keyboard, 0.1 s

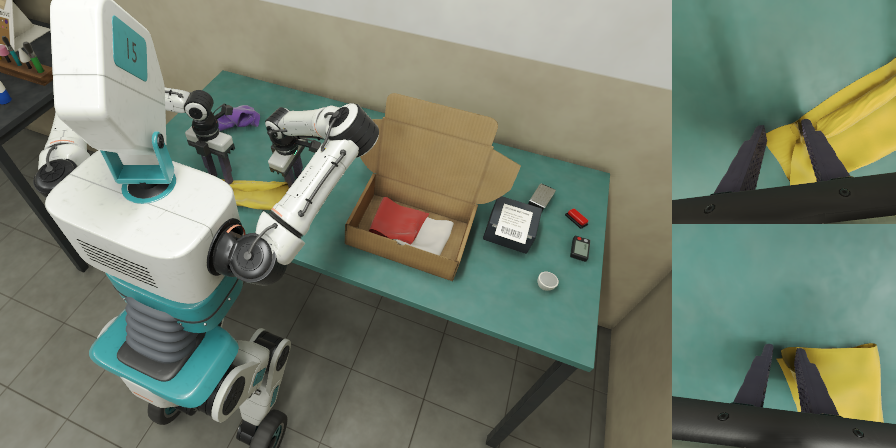R -114 996 978, 7 98 19, -46 20 -87, 30. L -340 1002 997, 4 100 -1, 89 -4 -46, 48. Base. Camera 1018, 0 77 63, 100 -1 0

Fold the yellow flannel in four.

R> r1 s1 k1 L> r2 x1
